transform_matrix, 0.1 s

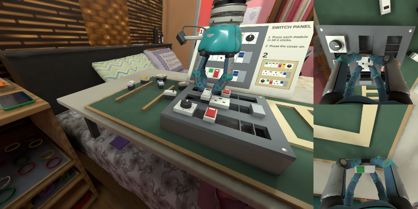R 535 -548 39, 1 0 -100, 63 -78 1, 34, tips 0 -24 123, 23 0 124, 0 24 124, -23 0 124. L 466 -44 102, 0 0 -100, 88 48 0, 29, tips 0 21 123, 21 0 124, 0 -21 124, -21 0 123. Camera 165 22 204, 84 21 -50, 24 -97 0
right matrix: 0.779 0.627 0.010 0.535 0.627 -0.779 -0.002 -0.548 0.007 0.008 -1.000 0.039; gripper: 0.034; thumb: 0.000 -0.024 0.123; index: 0.023 0.000 0.124; middle: 0.000 0.024 0.124; ring: -0.023 0.000 0.124
left matrix: -0.479 0.878 0.004 0.466 0.878 0.479 -0.003 -0.044 -0.005 0.002 -1.000 0.102; gripper: 0.029; thumb: 0.000 0.021 0.123; index: 0.021 0.000 0.124; middle: 0.000 -0.021 0.124; ring: -0.021 0.000 0.123

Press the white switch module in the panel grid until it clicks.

right matrix: 0.779 0.627 0.010 0.534 0.627 -0.779 -0.002 -0.547 0.006 0.007 -1.000 0.040; gripper: 0.017; thumb: 0.000 -0.016 0.119; index: 0.010 0.000 0.118; middle: 0.000 0.011 0.118; ring: -0.010 0.000 0.118
left matrix: -0.479 0.878 0.001 0.465 0.878 0.479 0.005 -0.045 0.004 0.003 -1.000 0.101; gripper: 0.015; thumb: 0.000 0.014 0.123; index: 0.015 0.000 0.123; middle: 0.000 -0.015 0.123; ring: -0.014 0.000 0.122
